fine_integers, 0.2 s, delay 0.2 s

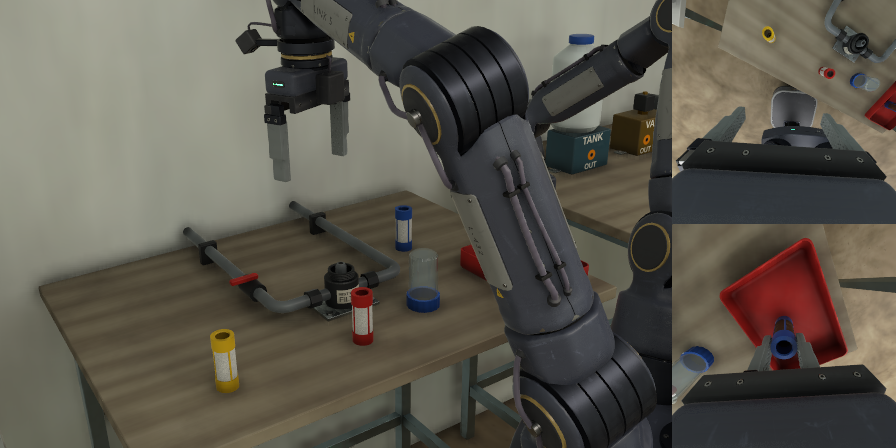R 370 -368 84, 0 0 -100, -71 -71 0, 33. L 451 138 367, 0 0 -100, 0 -100 0, 110. Base. Camera -128 861 663, 55 -74 -39, -81 -59 -4
36991,-36845,8364,29000,-11998,18,3343,45110,13775,36744,-31411,-2,22,11000,0,0,0

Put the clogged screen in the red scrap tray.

37042,-36894,8305,29007,-12000,-2,5843,45163,13737,36745,-31411,-2,25,11000,-10,-1,2
